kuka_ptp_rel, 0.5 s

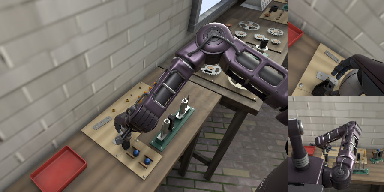R joints 106 12 -124 103 61 -69 116, 522 1 955, 0 0 -100, 97 -26 0, 33, tips 13 17 105, 20 62 106, 5 62 105, -9 34 55, -18 33 50. Torso joints 686. Base. Camera 223 276 1536, 44 -56 -70, -79 -62 1

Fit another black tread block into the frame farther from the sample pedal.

PTP_REL {A1 -2.77, A2 -0.45, A3 -0.91, A4 -0.76, A5 -2.85, A6 0.29, A7 1.61}
